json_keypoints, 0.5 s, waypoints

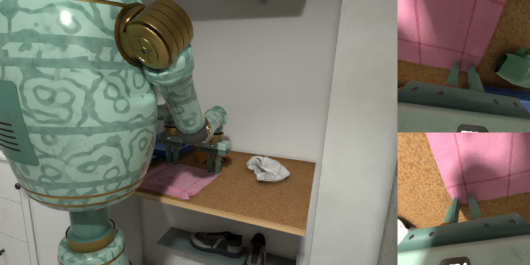R 503 -60 14, 1 1 -100, -14 99 1, 22. L 476 132 14, 0 0 -100, -14 99 0, 22. Base. Camera -384 -652 440, 77 58 -25, 60 -80 1
{"right": {"points": [502.3, -60.8, 133.9, 506.0, -80.7, 13.7, 500.2, -38.7, 14.1]}, "left": {"points": [475.8, 132.3, 134.2, 473.2, 153.0, 14.2, 478.9, 111.5, 14.2]}, "base": [0.0, 0.0, 0.000]}

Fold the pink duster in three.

{"right": {"points": [501.2, -53.1, 133.5, 504.4, -69.3, 13.4, 499.6, -35.2, 13.6]}, "left": {"points": [477.2, 125.0, 132.7, 475.1, 140.9, 12.5, 479.8, 106.9, 12.8]}, "base": [0.0, 0.1, 0.000]}
